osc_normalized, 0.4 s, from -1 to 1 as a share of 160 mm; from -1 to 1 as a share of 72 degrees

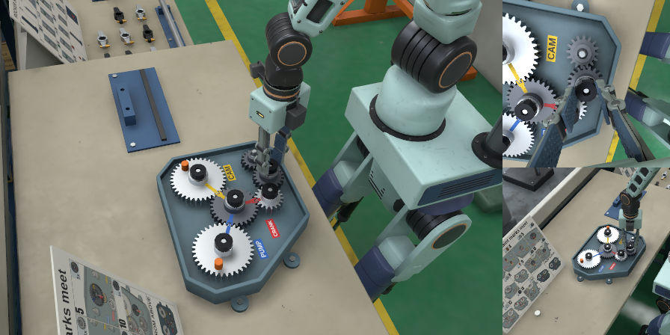R 299 -32 101, 0 0 -100, -91 -41 1, 32. Base. Camera 605 551 828, -27 -60 -75, -94 34 7

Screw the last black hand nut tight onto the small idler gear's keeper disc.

[0.000, 0.000, 0.000, 0.000, 0.000, 0.000, 0.33, 0.000, 0.000, 0.000]
